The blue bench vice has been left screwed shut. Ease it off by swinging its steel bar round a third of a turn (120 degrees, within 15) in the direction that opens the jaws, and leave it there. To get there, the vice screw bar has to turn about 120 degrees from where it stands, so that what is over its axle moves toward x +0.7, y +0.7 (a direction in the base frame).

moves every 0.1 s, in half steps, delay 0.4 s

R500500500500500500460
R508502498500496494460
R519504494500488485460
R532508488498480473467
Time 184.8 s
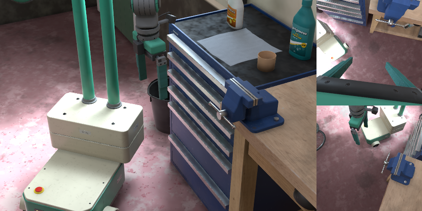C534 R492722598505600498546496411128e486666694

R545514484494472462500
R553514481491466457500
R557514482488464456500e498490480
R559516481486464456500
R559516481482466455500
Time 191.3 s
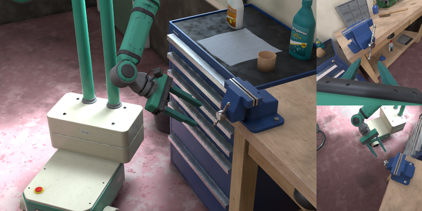C534 R525753608583556499473539412065e485662687

hold
hold
hold
hold
hold
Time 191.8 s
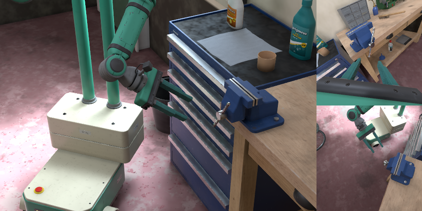C534 R520749608583556500473540412065e485658687

hold
hold
hold
hold
hold
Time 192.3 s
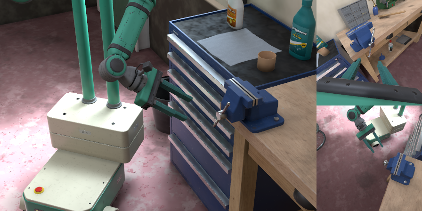C534 R520749608583556500473540412065e485658687

hold
hold
hold
hold
hold
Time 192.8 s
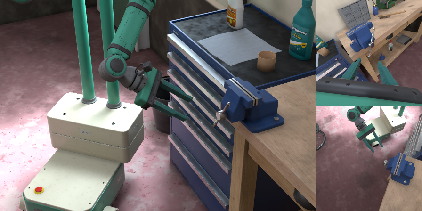C534 R520749608583556500473540412065e485658687

done
